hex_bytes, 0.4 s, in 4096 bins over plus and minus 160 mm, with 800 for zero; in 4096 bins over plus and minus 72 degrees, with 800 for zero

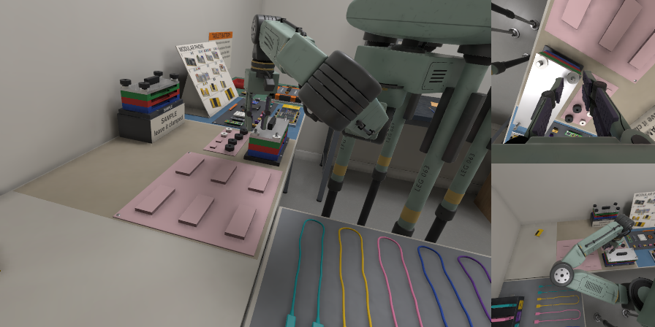R 56 268 776, 0 100 0, -98 0 -22, 33. Base. Camera 381, 4 46 89, 100 -9 0

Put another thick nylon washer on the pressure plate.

4899667898027FF962B36800800800
